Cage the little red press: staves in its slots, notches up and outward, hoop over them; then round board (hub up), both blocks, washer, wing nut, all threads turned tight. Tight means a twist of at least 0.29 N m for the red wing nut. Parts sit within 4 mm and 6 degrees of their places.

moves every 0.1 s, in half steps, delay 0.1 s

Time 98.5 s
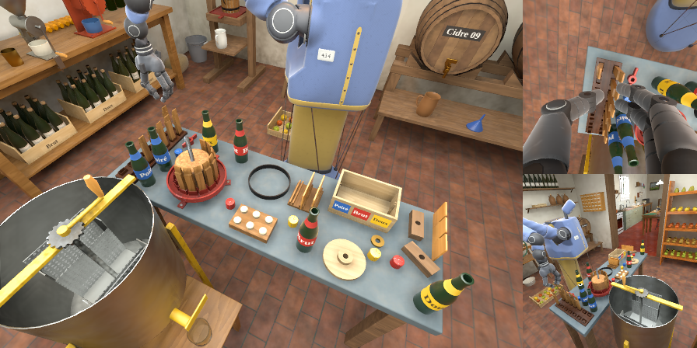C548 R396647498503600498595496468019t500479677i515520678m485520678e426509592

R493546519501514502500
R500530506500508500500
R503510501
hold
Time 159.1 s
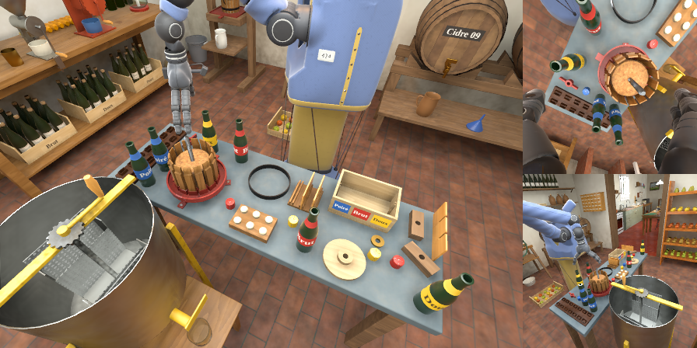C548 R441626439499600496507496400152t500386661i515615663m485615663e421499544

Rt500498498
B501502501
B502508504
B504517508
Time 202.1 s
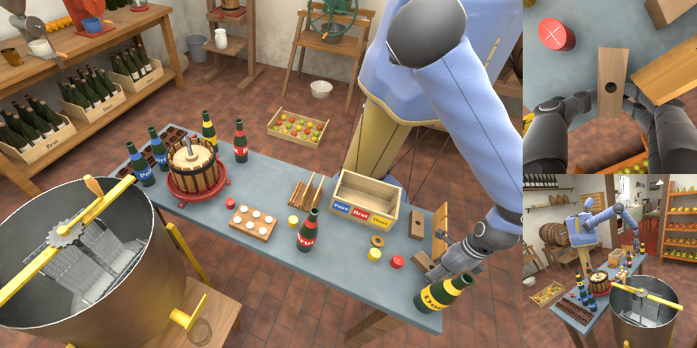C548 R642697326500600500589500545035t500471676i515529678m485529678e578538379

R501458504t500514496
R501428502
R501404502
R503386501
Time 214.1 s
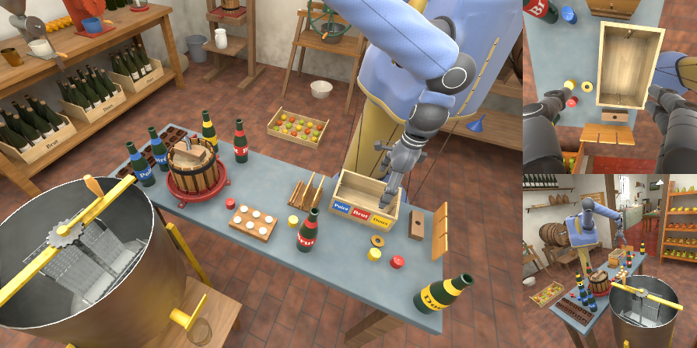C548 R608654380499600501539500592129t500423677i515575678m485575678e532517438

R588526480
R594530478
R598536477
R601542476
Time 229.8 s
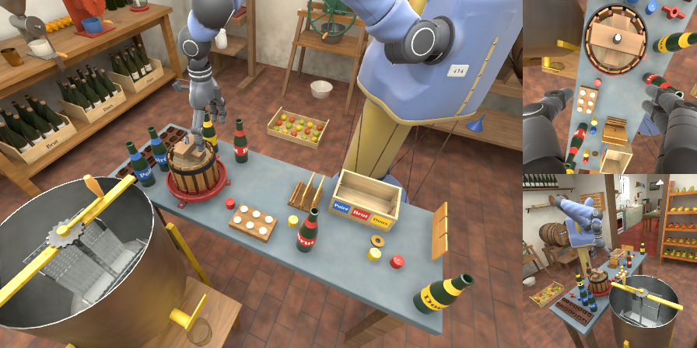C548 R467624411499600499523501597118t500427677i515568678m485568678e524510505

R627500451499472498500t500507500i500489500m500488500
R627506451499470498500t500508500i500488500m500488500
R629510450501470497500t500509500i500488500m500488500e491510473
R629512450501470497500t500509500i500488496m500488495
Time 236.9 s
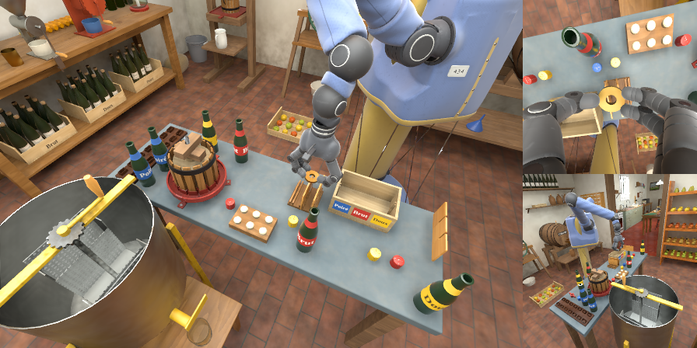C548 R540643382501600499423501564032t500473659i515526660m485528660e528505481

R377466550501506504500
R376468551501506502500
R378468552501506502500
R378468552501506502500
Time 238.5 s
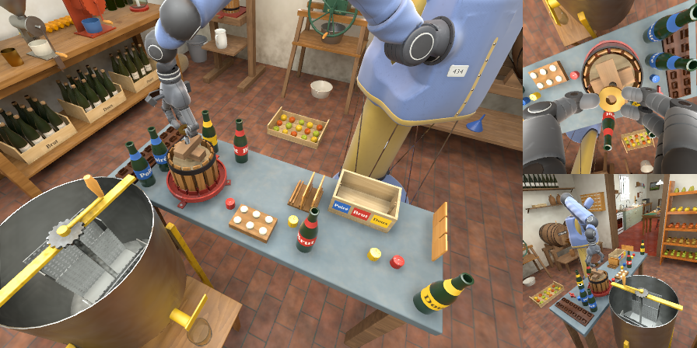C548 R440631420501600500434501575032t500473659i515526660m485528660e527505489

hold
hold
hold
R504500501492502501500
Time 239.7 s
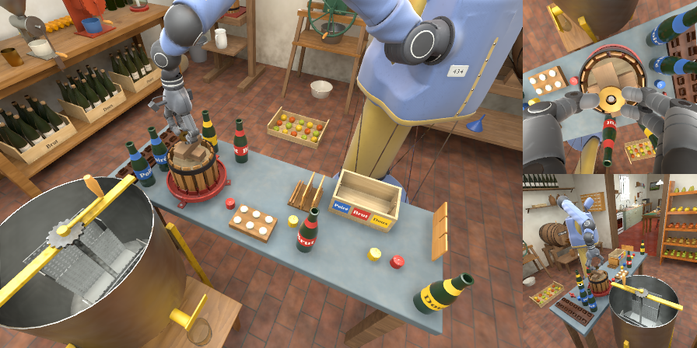C548 R440638420499600493434505575032t500473659i515526660m485528660e524510497

R503522501
R503522501
R501516502
R501506504
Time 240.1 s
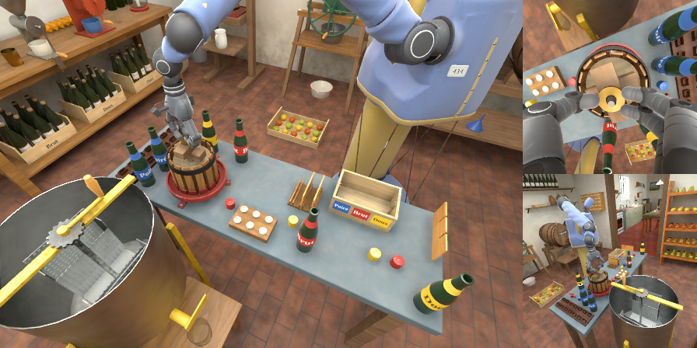C548 R440642419500600493434505575032t500473659i515526660m485528660e522512497

R503498503
hold
hold
Rt500505498i500497499m500497499
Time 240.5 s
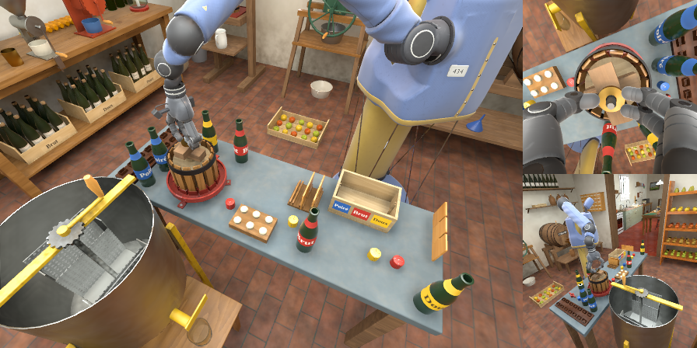C548 R440643420499600493434505575032t500473659i515527661m485528661e522512497

Rt500502500i500499500m500499500
Rt500499500i500501500m500501500
Rt500497500i500502500m500502500
Rt500496500i500504500m500504500
Rt500495500i500505500m500505500
Rt500493501i500507501m500508503
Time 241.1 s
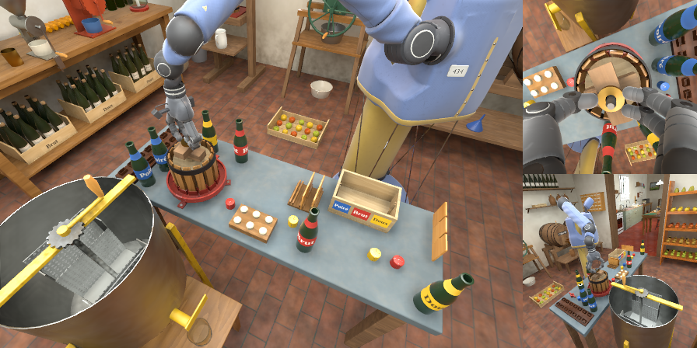C548 R440643420499600493434505575037t500470659i515529661m485530660e522512497

Rt500494501m500508504
Rm500507504
Rm500507503
R501498502m500507503
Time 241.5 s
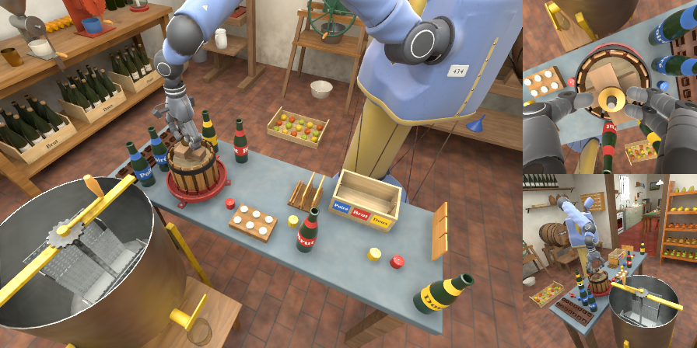C548 R440643420499600493434505575049t500464660i515535662m485535662e522512497

R501482502
R501464502
R503448501m500500499
R503442503m500496497
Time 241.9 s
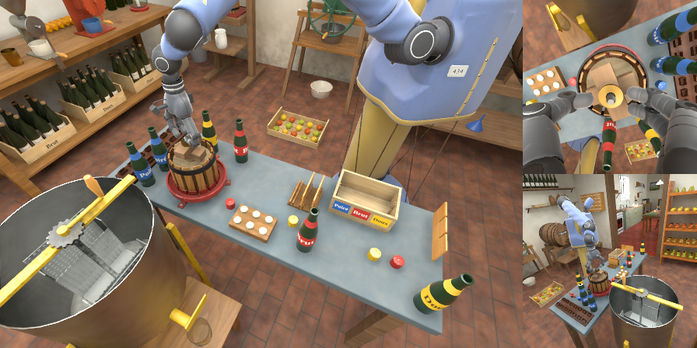C548 R440638420499600493434505575052t500463660i515535662m485541665e523510497

R503462503m500495497
hold
R502500499499500498500
hold
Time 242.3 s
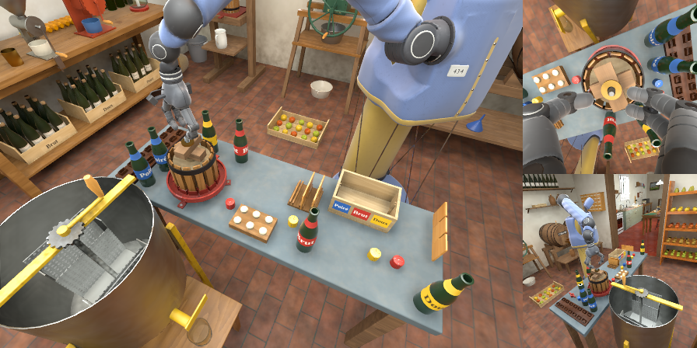C548 R440632420499600493434505575050t500463660i515535662m485536662e526506497

hold
Ri500501500
Rt500493506i500507506m500506506
Rt500477516i500524515m500523515
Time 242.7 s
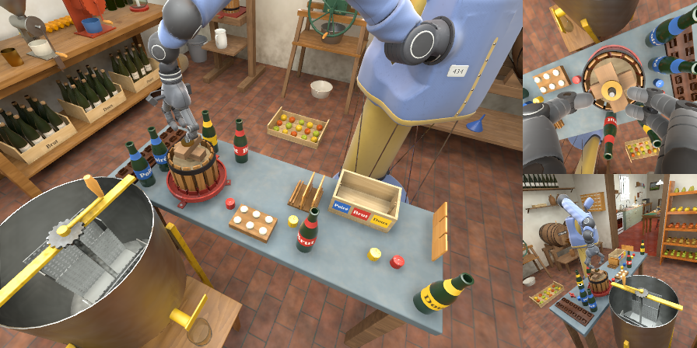C548 R440632420500600493434505575050t500463660i515535662m485536662e526507497

R501498502t500462518i500537517m500536517
Rt500459511i500541511m500541511
Rt500472502m500527503
Rt500481497i500514500m500515499
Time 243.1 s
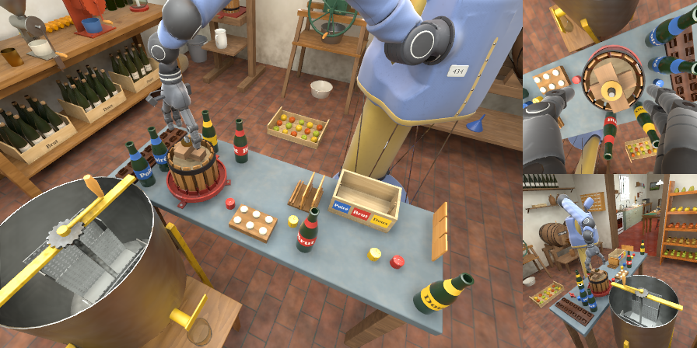C548 R440632420500600493434505575135t500421679i515578680m485578680e526507497

Ri500509498m500509498
hold
Ri500504499
R501494504500502500500t500505500i500496500m500496500
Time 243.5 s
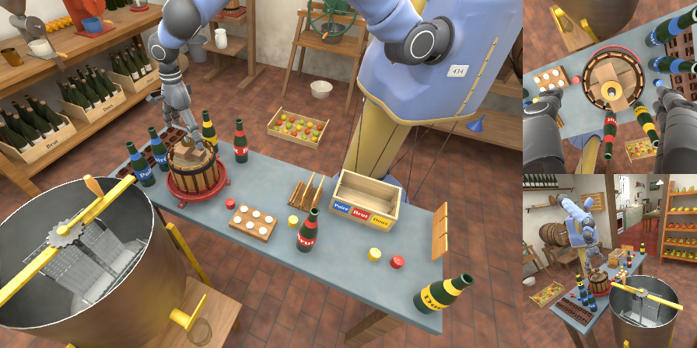C548 R440632420500600493434505575152t500408676i515590678m485590678e526507497

R499480515500512500500t500513500i500488500m500488500
R494464527500522500500t500512500i500488500m500488500
R489464544500530500500t500510499i500490499m500490499
R484472555502536499500t500507500i500489500m500489500
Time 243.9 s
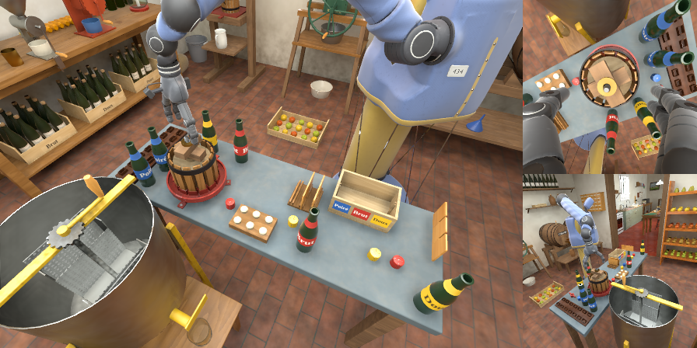C548 R439628423499600493443505582135t500420677i515578678m485578679e527505499

R482480561502542499500t500506500i500489500m500489500
R480488563502544499500t500506500i500488500m500488500e488522529
R480494563502546499500t500507500i500489500m500489500e485526530
R482496562502548499500t500507500i500489500m500489500
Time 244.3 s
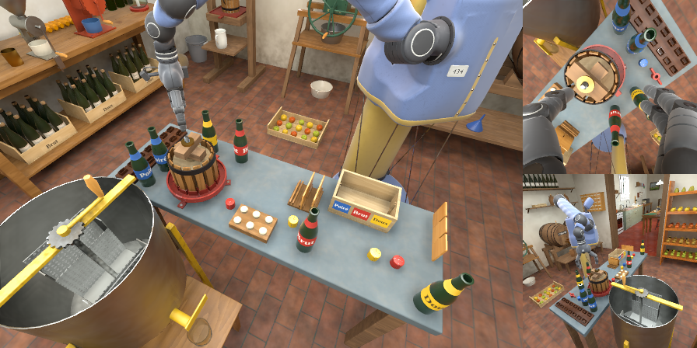C548 R434625437497600494472505596114t500428677i515565678m485565678e527506507

R482500562502550499500t500508500i500488500m500488500
R482502561502552499500t500508500i500488500m500488500
R482506561502554499500t500509500i500488500m500488500
R482510561502556499500t500509500i500488500m500488500
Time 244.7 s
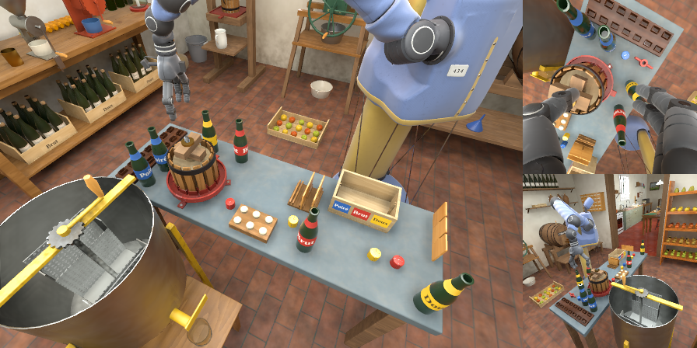C548 R429625450496600496512505599091t500438677i515551678m485551678e526509516

R483514558504556499500t500509500i500488500m500488500
R483518558504556499500t500509500i500488500m500488500
R482522556502558499500t500511500i500489500m500489500e476546518
R484524554502558499500t500512500i500495500m500495500e475552519
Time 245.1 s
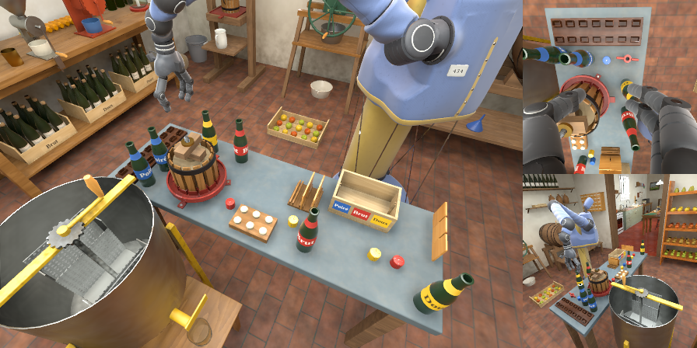C548 R425630464496600499553503585066t500448677i515537678m485537678e523515522

R486530553502560499500t500512500i500496500m500496500
R485534551502560499500t500512500
R486540547501560497500t500501500i500497500m500497500
R488544540499558498500t500503499i500495499m500495499
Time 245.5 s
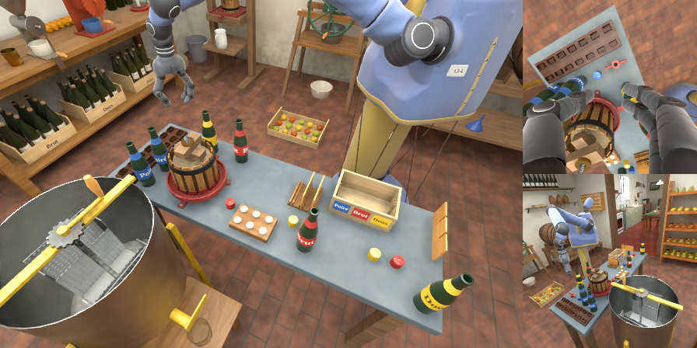C548 R421637475497600500585502552047t500463677i515532678m485532678e520524529

R490548533500556500500t500501500i500499500m500499500
R493552530502556499500t500506499i500498499m500498499
R497556522502558499500t500502500i500502500m500502500e478544490
R496560514500556500500t500503500e478544490
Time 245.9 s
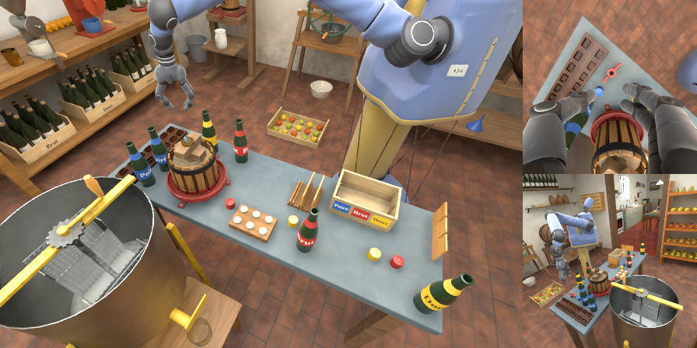C548 R418649483499600501599501511041t500465676i515529678m485529678e516535534

R499560509500554500500
R501560504500552500500
R503562501500550500500
R504562499500548500500
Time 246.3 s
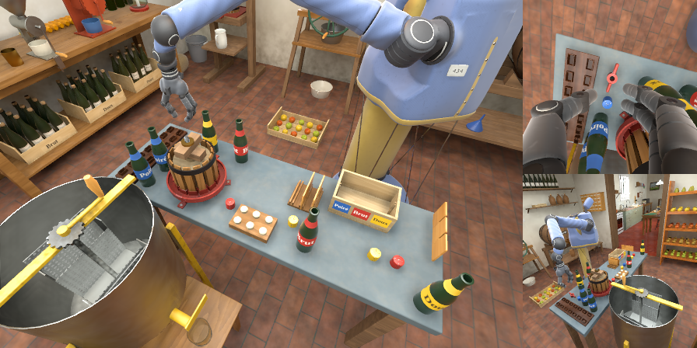C548 R417663485500600501595501470041t500467676i515531678m485531678e513544536

R504560499500546500500
R502560499500544500500
R503562497500540500500
R503562497500536500500
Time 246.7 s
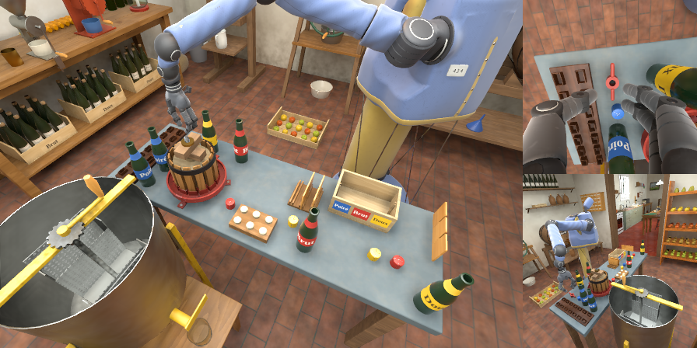C548 R417678485500600500580500439041t500467676i515531678m485531678e510555537

R502552499500530500500e487556494
R502538499501520502500
R504520499500510500500
hold
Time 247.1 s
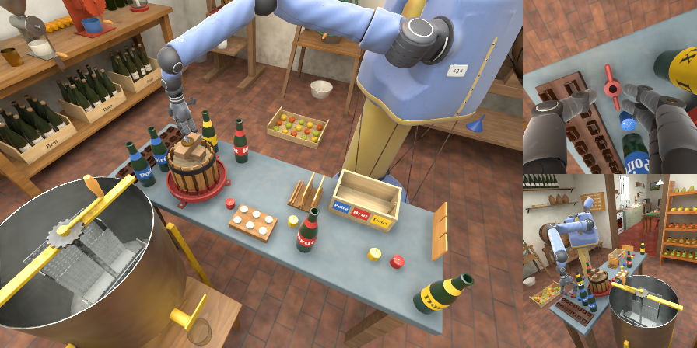C548 R417689485500600500566500425041t500467676i515531678m485531678e508565538

hold
hold
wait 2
R501498497
R503498495
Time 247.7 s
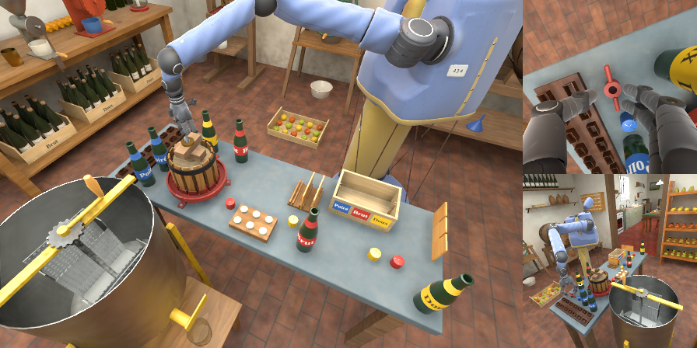C548 R417689485501600500566500425041t500467676i515531678m485531678e508566538

hold
hold
hold
R507504502501500502500
R511512503
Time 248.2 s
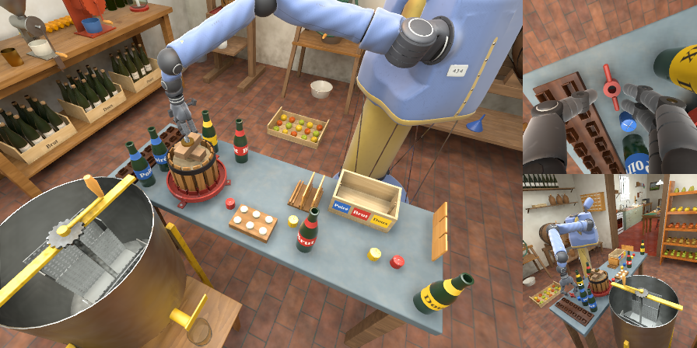C548 R417689484500600500566500425041t500467676i515531678m485531678e508566538

R509520501
R506524498
R503524497
R501518497
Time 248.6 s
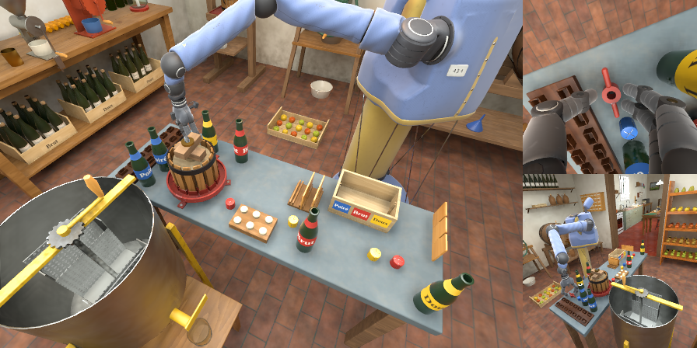C548 R419695485500600500566500425041t500467676i515531678m485531678e508568538

R502508499
hold
hold
hold
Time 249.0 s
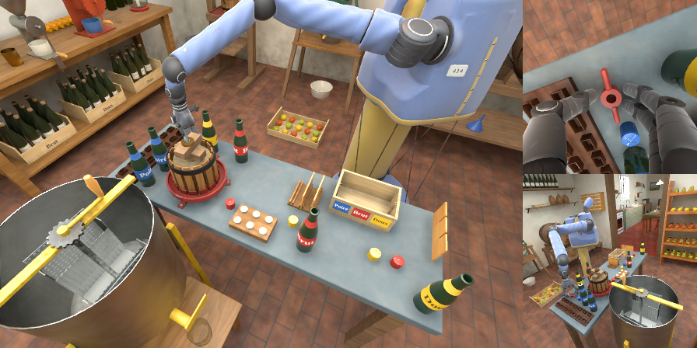C548 R418697485500600500566500425041t500467676i515531678m485531678e507569538

Rt500504500i500497500m500497500
Rt500511500i500489500m500489500
Rt500511500i500489500m500489500
R504496499t500501500i500499500m500499500
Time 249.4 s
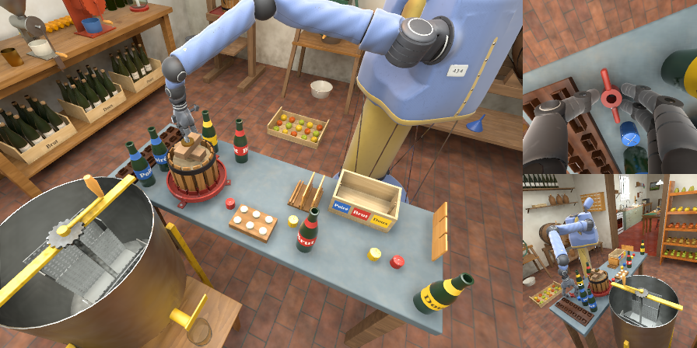C548 R418697485500600500566500425029t500474676i515525678m485525678e507569538

Rt500503499i500498499m500498499
Rt500509497i500494498m500494498
R502492499t500511497i500492498m500492498
R502472499t500508498i500494499
R502444499t500508497i500494498m500493498
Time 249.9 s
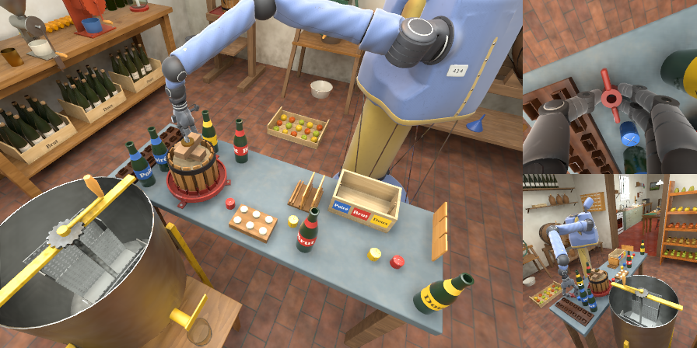C548 R418696485500600500566500425023t500477676i515522677m485523678e508569538

R504418499498498501500t500509497i500493498m500492498e504474499
R505400496t500510496i500492497m500491497e505466496
R506384492500498500500t500511496i500491497m500490497e504456486
R507376481t500513495e503452476
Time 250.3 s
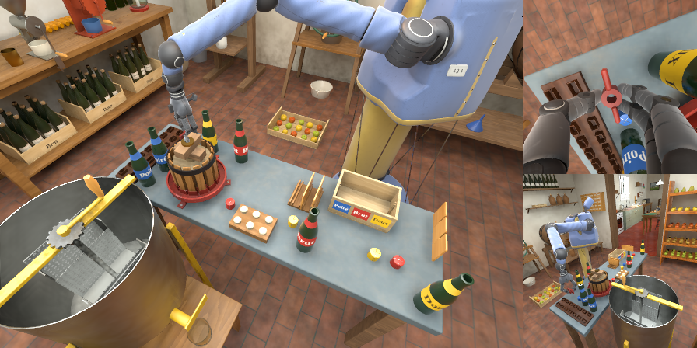C548 R419680485499600499567500425022t500477676i515522677m485522678e510561541

R513378462502496499500i500490497m500489496e500454466
R518384444e499454456
R522394426499496498500e495458447
R527404416499496498500e492468442
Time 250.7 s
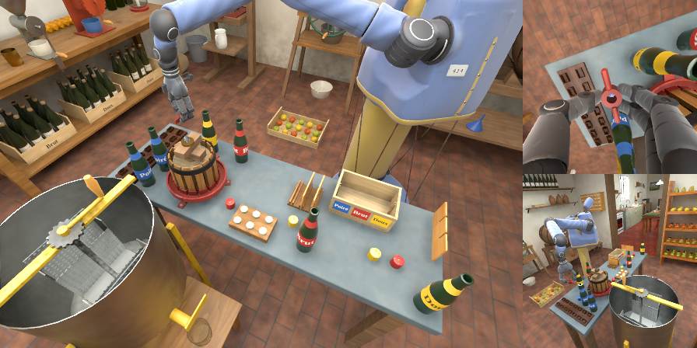C548 R421654477499600500568501427022t500478676i515522677m485522677e512548538

R532416404500496500500e488476437
R532426397500496500500e487478428
R535436392499496498500e488474418
R535446388499496498500e491470413
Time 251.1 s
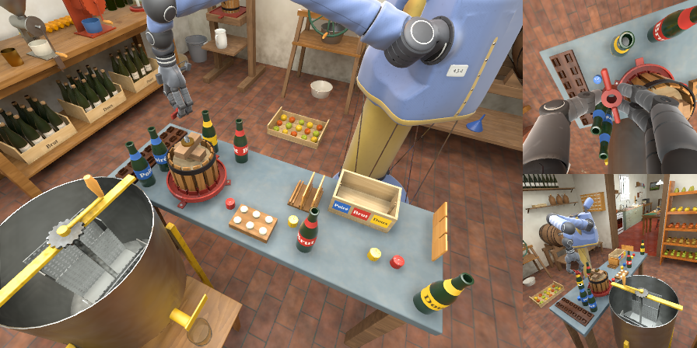C548 R427636457499600500570501429022t500478676i515521677m485522677e512540528

R535458392e492476416
R535470400500498500500e493482420
R529482415e501476424
R525494427497498499500e506470429
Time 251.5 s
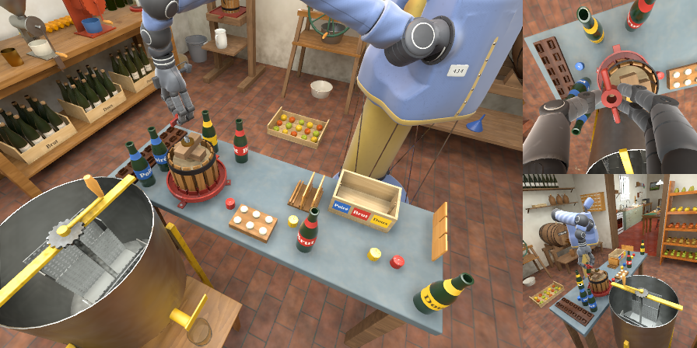C548 R435627433500600501572501431022t500478676i515521677m485522677e512533512

R519508448e505478444
R513516469498498501500e502488460
R506512487e497500478
hold
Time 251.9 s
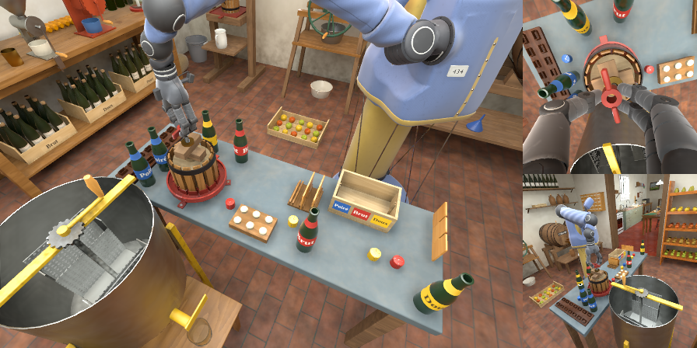C548 R439629421500600501573500432022t500478676i515521677m485522677e514526501

hold
hold
hold
hold
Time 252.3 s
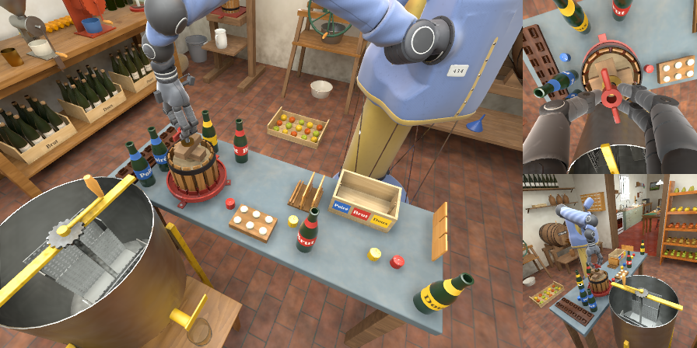C548 R439630420500600500573500432022t500478676i515521677m485522677e514526502

hold
R502494506
hold
hold
hold
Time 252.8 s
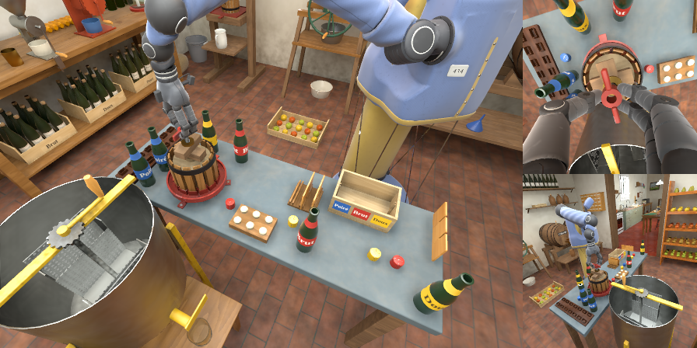C548 R439630421500600500573500432022t500478676i515521677m485522677e514525502

R506498500501500496500e495506472
R509500501501500491500e498502461
R505502503e499500465
R503504501e498500475
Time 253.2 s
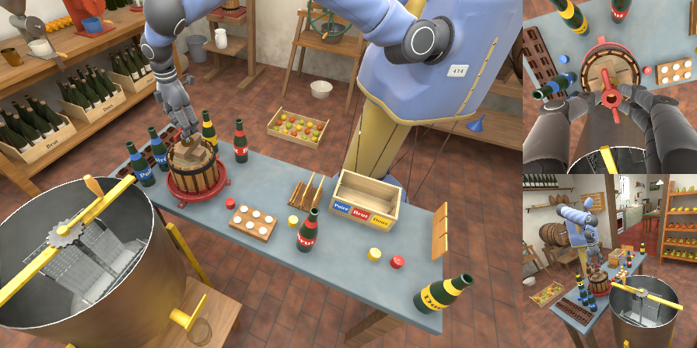C548 R439630421504600501573498432022t500478676i515521677m485522677e515524499

R503504503e498500480
R503504503e498500480
R503504503e500500479
R503504501e500500479
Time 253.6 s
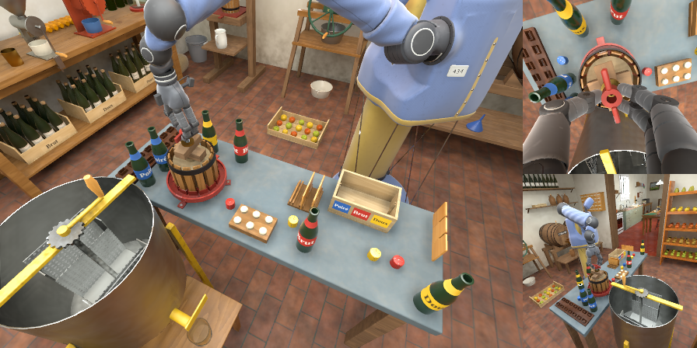C548 R439632421504600501573498432022t500478676i515521677m485522677e516522497

Re496504482
hold
hold
hold
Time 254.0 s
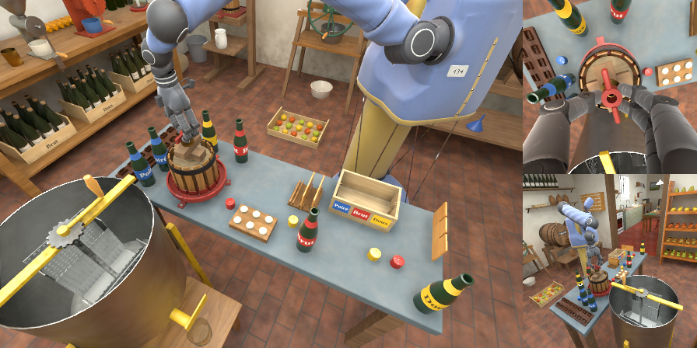C548 R439633421504600501573498432022t500478676i515522678m485522677e517521497

R503496501499528498500
R505496503499556498500e492514496
R505496503500578500500
R505496503500594500500e482536516
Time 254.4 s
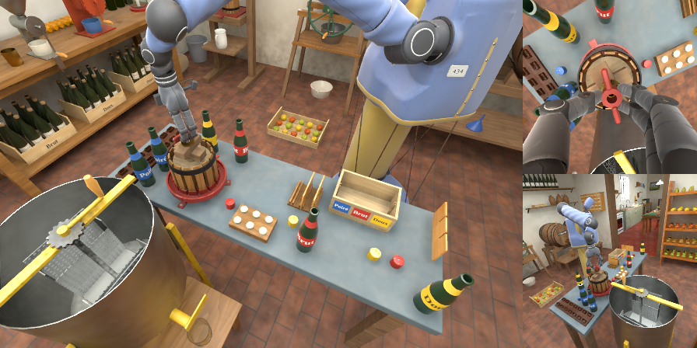C548 R440633421504600499551497414022t500478676i515522678m485522677e516522498

R505496503500598500500
R505496503500596500500
R506496500500596500500
R506496500500596500500
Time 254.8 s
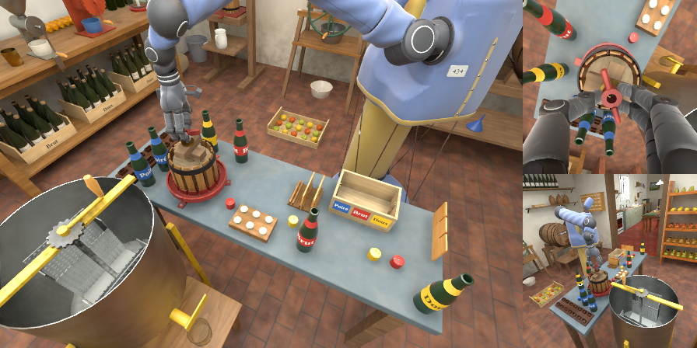C548 R440633421503600496481497402021t500478676i515521678m485522677e513528505

R506496500500588500500e487528504
R504496499500572500500e499500490
R504496499500550500500e505486482
R504496499500522500500
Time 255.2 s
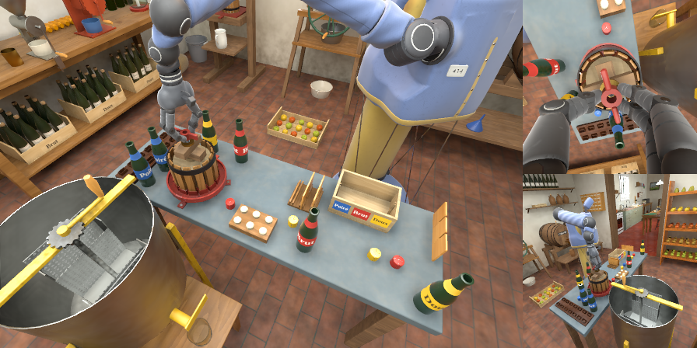C548 R441633421500600496428497430021t500478676i515521678m485522677e512532509

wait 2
Rt500507498i500494498m500494499
Rt500501500i500499500m500499500
Rt500499500i500501500m500501500
Rt500498500i500503500m500503500
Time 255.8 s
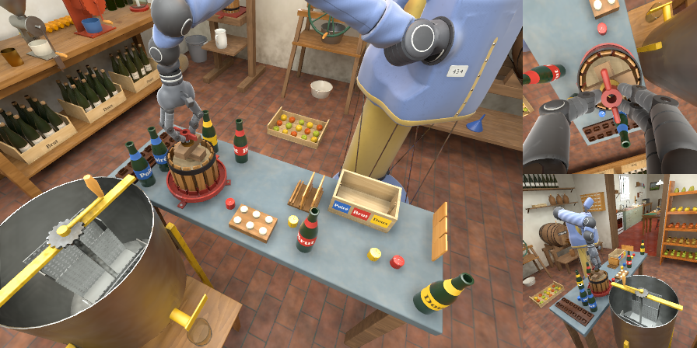C548 R441633421500600496424497434023t500477676i515522678m485523678e513530508

Rt500497500i500504500m500504500
Rt500493500i500508500m500508500
Rt500484500i500516500m500516500
Rt500484500i500515500m500515500
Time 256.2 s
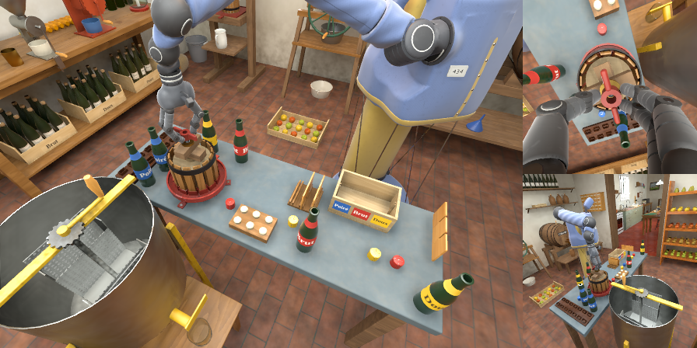C548 R441633421500600496425497434034t500471676i515528678m485529678e513530508

Ri500511500
hold
hold
hold
R504492499496500506500e502496506
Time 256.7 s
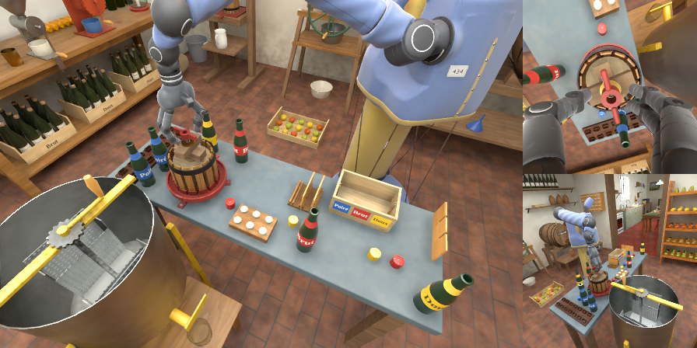C548 R441633421500600496425497434061t500457676i515541678m485541678e513530508

R503482491488502521500e512486544
R506472487481502533500e521484579
R517474486472500538500e530484600
R518480477471498533500e523496585
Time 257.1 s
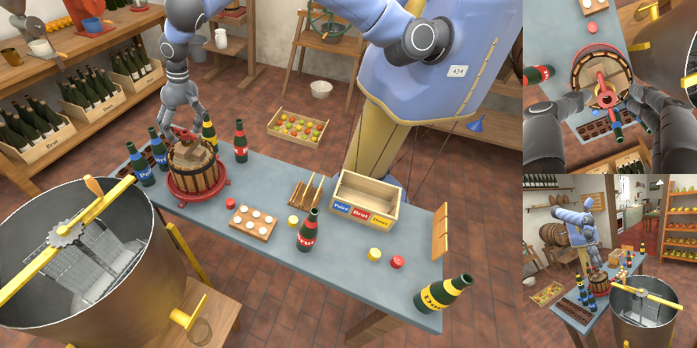C548 R441631418486598489426482436062t500457676i515541678m485542678e516526519

R508490460483496518500
R484500444494490506500
R448504437498482501500
R426502459498478501500
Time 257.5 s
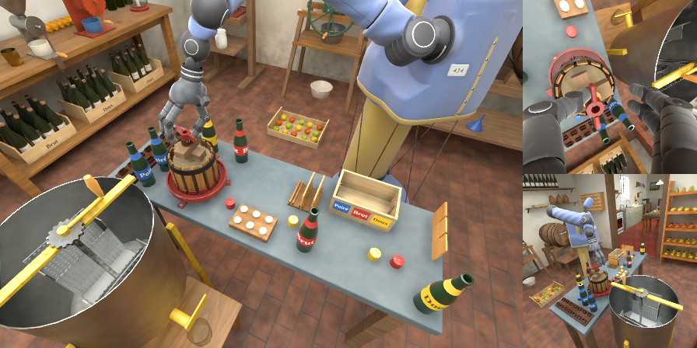C548 R441628410473593475432463436063t500456676i515541678m485542678e518526526

R423498508498476501500
R446494560498476501500
R491494591499474503500
R541498588499474503500
